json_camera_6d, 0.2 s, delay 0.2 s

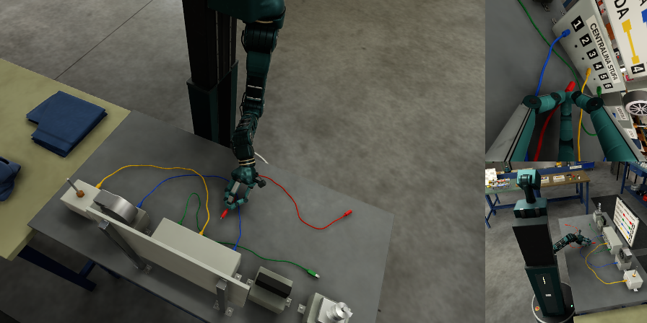R -46 157 1076, -46 89 -7, -85 -46 -26, 0, tips 0 -8 152, 3 2 152, -8 4 151. Base. Camera 1032, 5 -55 -83
{"arm": {"position": [-0.046, 0.157, 1.076], "rotation": [0.257, 0.060, -0.964, -0.851, -0.459, -0.256], "gripper": 0.000, "thumb": [0.000, -0.008, 0.152], "index": [0.003, 0.002, 0.152], "middle": [-0.008, 0.004, 0.151]}, "base": [0.000, 0.000, 0.000]}

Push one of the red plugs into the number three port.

{"arm": {"position": [-0.068, 0.210, 1.038], "rotation": [0.320, 0.051, -0.946, -0.856, -0.413, -0.312], "gripper": 0.038, "thumb": [0.000, 0.020, 0.132], "index": [-0.029, -0.017, 0.120], "middle": [0.024, -0.014, 0.122]}, "base": [0.000, 0.000, 0.000]}
